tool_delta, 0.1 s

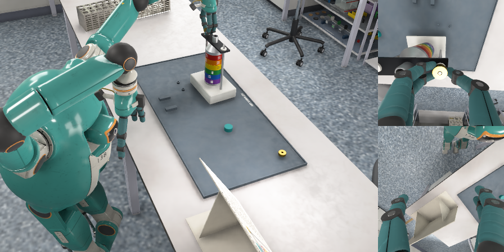R -148 742 828, 0 100 0, 21 0 98, 126, tips 0 -75 146, 12 74 147, -12 74 147. L 86 833 1595, 0 100 0, -41 0 91, 17, tips 0 17 144, 12 -17 146, -12 -17 146. Base. Camera 1108, 1 65 76, 100 -1 0

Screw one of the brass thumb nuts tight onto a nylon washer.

R500500500 L499500499499499559485t500478490i500519492m500519493
